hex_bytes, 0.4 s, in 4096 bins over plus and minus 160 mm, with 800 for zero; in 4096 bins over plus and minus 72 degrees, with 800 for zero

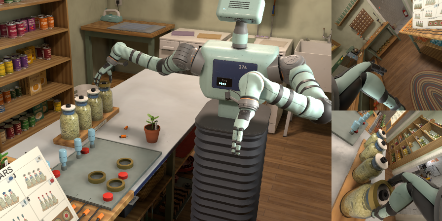R -331 709 2073, -7 99 13, -82 1 -58, 67, tips 13 1 105, 17 81 106, 4 80 105. L 243 579 1108, 0 100 0, 34 0 94, 81, tips 13 10 103, 18 -89 104, 3 -90 105. Base. Camera 901, 1 39 92, 100 -2 0

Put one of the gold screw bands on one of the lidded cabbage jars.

8118078317FB7D480259F800800800800800800800800800800800800800800800000800800800800800800800800800800800800
